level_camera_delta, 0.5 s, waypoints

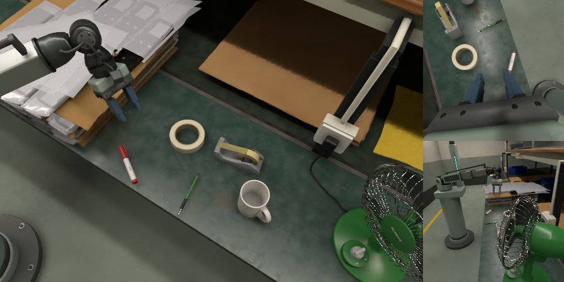R -205 728 510, 33 88 -33, -64 -5 -77, 44. Camera 909, 3 87 50, 100 -3 0

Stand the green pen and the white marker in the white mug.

R474628426492548486500
